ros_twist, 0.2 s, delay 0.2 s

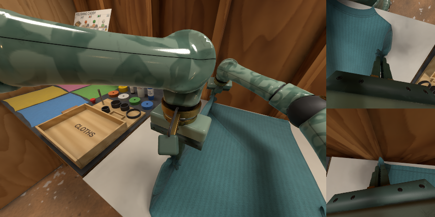R 711 -525 902, 48 -29 -83, -54 -84 -1, 3. L 386 -122 961, 0 -1 -100, 77 64 -1, 4. Base. Head -20 34. Camera 232 -31 1215, 77 -28 -57, -34 -94 0

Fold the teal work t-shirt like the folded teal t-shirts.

right_twist: {linear: {x: -0.013, y: -0.016, z: -0.010}, angular: {x: -0.01, y: -0.04, z: 0.04}}
right_gripper: {position: 0.002}
left_twist: {linear: {x: -0.039, y: -0.032, z: -0.008}, angular: {x: -0.07, y: 0.08, z: 0.00}}
left_gripper: {position: 0.000}
cmd_vel: {linear: {x: 0.000, y: 0.000}, angular: {z: 0.00}}
head: {pan: 0.00, tilt: 0.00}
